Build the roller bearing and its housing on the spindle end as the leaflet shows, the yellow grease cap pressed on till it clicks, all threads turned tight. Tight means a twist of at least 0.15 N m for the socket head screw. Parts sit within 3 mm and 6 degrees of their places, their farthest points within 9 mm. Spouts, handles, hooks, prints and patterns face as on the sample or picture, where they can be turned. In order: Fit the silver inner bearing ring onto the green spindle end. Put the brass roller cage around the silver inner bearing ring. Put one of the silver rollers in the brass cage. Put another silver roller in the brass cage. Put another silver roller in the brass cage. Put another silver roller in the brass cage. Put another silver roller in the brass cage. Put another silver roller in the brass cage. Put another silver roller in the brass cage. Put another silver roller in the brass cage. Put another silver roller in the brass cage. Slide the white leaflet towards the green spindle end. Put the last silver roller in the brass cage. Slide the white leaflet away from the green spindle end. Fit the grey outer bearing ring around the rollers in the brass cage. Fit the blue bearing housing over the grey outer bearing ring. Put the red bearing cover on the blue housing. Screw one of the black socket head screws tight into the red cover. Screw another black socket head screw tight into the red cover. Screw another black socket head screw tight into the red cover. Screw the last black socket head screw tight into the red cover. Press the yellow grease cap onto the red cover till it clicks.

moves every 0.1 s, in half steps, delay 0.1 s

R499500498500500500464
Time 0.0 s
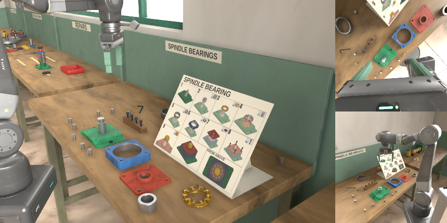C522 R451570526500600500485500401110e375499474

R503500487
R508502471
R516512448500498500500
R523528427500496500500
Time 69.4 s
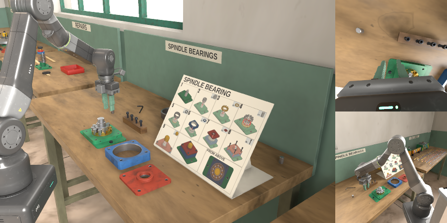C522 R432629577501600500578499437030e389515520

R491508600502518499500
R493514591502514499500
R493516577502510501500
R494518554502506501500
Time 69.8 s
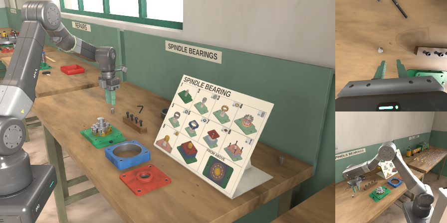C522 R430631602501600500568499427030e389525534

R497518532
R497510513
R499502502500500500500
hold
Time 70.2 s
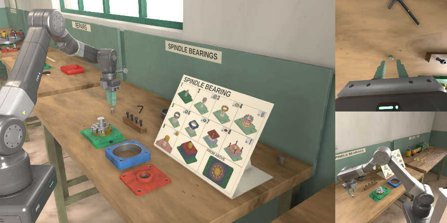C522 R429635611500600500566500425030e390530540

hold
R501516498
R501534498500502500500
R499534498
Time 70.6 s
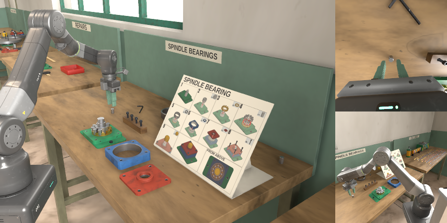C522 R429638611500600500566500425030e390531541

R499524498
R499510498
R499502498
hold
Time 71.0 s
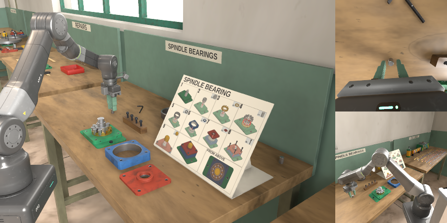C522 R429642611500600500565500424030e391534543

R499498498500500500470
hold
hold
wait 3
R499492496
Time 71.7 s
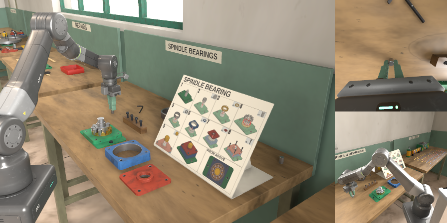C522 R429642611500600500565500424014e391534543

R500480492
R503468474
R506462448502502499500
R510464424500506500500
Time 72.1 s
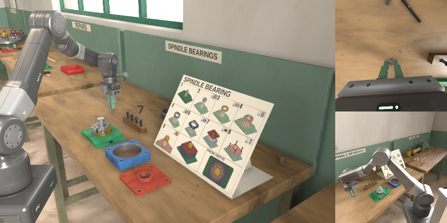C522 R429639609500600500565500424014e390531540

R510466412500510500500
R511470407500510500500
R510474404498510501500
R512478403498510501500
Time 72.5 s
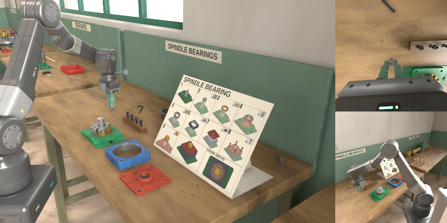C522 R432631591500600501561501421014e390519526

R513480405500510500500
R512482403500512500500
R512484401498512501500
R511488407500510500500
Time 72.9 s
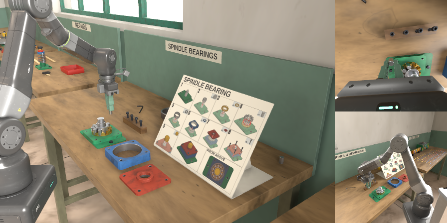C522 R434628572500600501555501416014e389511512

R510496418500506500500
R509502435498504499500
R505508457
R502508477
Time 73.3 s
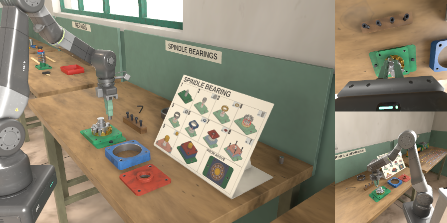C522 R437626552500600501549500413014e388506502

R501502489
hold
hold
R500508500
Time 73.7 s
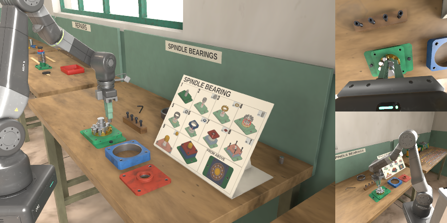C522 R437627549501600500549500413014e388506501

R500518500
R499522498
R499522498
R499522496
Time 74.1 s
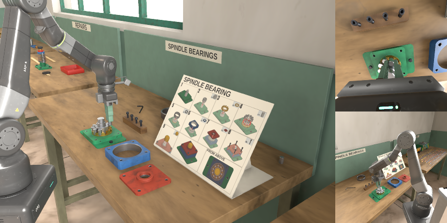C522 R437631549501600500549500413014e390507503

R499520496500500500510
R499512498500500500509
hold
hold
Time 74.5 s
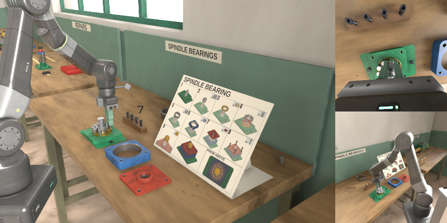C522 R437635549500600500549499413016e391508506

hold
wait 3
R506486500500500500507
R519476503
R546476510500502500500
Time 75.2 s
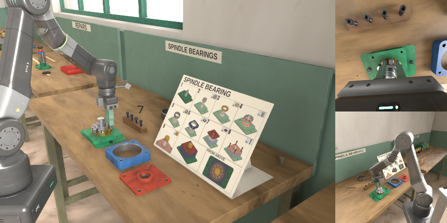C522 R438634549501600500549499413023e391508505

R573480517500504500500
R591486522500506500500
R598492524502508499500
R600496524502510499500
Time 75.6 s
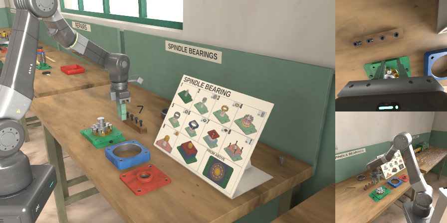C522 R453630553500600500546499411030e398511508

R598498522500510500500
R598500524500508500500
R598500524502508499500
R598502524501510498500
